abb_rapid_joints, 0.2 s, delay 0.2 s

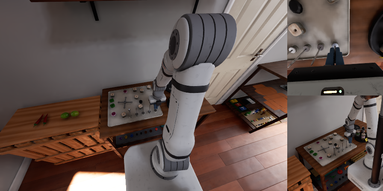R joints 8 12 138 -1 30 -8, 392 -49 923, -1 0 -100, 0 -100 0, 4. Torso joints 497. Base. Camera 1 133 1527, 65 -14 -74, -22 -98 0
MoveAbsJ [8.2,12.4,138.2,-0.5,30.0,-7.7], vmax, fine, tool0;
g_MoveTo 3.8;
Set_torso [497.1];
Set_base [0.0,0.0,0.0];

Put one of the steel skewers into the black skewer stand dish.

MoveAbsJ [8.5,9.1,136.7,-0.5,34.7,-8.1], vmax, fine, tool0;
g_MoveTo 0.1;
Set_base [0.2,0.0,0.0];
